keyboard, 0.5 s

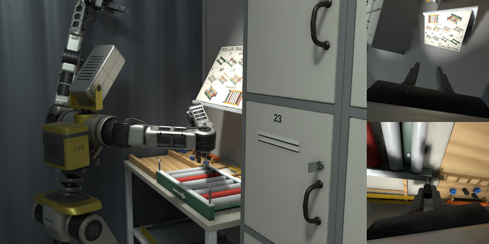R 97 438 1810, 20 96 22, -75 0 66, 19. L -261 -207 1879, 93 28 -24, 21 13 97, 41. Camera 551, 0 16 99, 100 1 0

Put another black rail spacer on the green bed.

R> f2 s2 x19
